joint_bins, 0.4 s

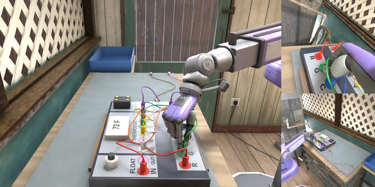R joints -27 84 84 24 -49 -19, 606 379 84, -10 19 -98, 76 65 5, 0, tips 16 41 122, 16 65 123, 7 33 72, -8 29 65, -17 30 58. Torso joints 686. Base. Camera 738 908 467, -2 -92 -40, -100 2 0

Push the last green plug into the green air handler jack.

133 125 132 151 123 89 1 133 154 109 134 100 114 128 128 128 128 128 128 128 129 129 128 128 128 128
